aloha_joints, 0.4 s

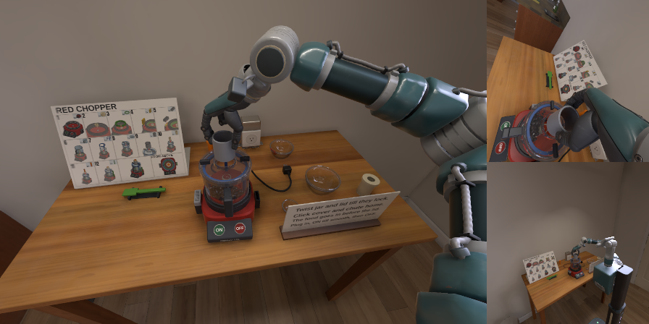R joints 106 43 -84 104 101 -67 8, 519 -23 285, 0 0 -100, 57 82 0, 45, tips 17 17 124, 24 77 125, 6 77 125, -10 43 56, -22 42 51. Torso joints 688. Base. Camera 137 -16 557, 74 -11 -67, -15 -99 0
[1.852, 0.753, -1.471, 1.812, 1.756, -1.161, 0.142, 0.47, 0.017, 0.017, 0.124, 0.024, 0.077, 0.125, 0.006, 0.077, 0.125, -0.010, 0.043, 0.056, -0.022, 0.042, 0.051, 0.688, 0.000, 0.000, 0.000]

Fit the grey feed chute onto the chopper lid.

[1.827, 0.752, -1.476, 1.810, 1.759, -1.153, 0.141, 0.31, 0.022, 0.069, 0.100, 0.021, 0.047, 0.116, 0.006, 0.051, 0.116, -0.010, 0.043, 0.056, -0.021, 0.042, 0.051, 0.688, 0.000, 0.000, 0.000]
